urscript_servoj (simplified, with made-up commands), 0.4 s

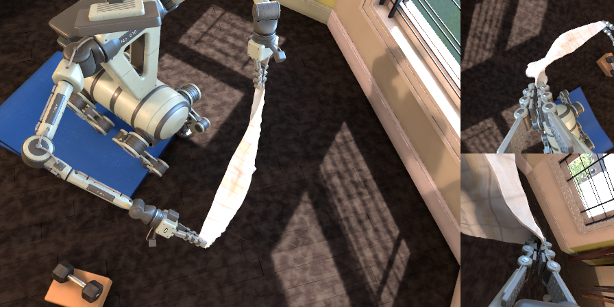R joints 83 66 -110 84 38 0 6, 739 -381 479, 85 28 -45, 53 -56 64, 2. L joints 135 17 -121 67 -45 84 -147, 625 65 807, 13 -13 -98, -12 -99 12, 2. Torso joints 11. Camera 1000 -649 1728, -27 42 -87, 80 60 4
right: servoj([1.4465, 1.1488, -1.9195, 1.4625, 0.6672, -0.0075, 0.1026])
right: rq_move(250)
left: servoj([2.3622, 0.3020, -2.1174, 1.1763, -0.7793, 1.4727, -2.5609])
left: rq_move(250)
set_torso([0.011])

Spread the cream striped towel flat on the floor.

right: servoj([1.7695, 1.0550, -2.2317, 1.4389, 0.7392, -0.0610, 0.1006])
right: rq_move(254)
left: servoj([2.3251, 0.4170, -2.1066, 1.3460, -1.0784, 1.2982, -2.6768])
left: rq_move(254)
set_torso([0.012])
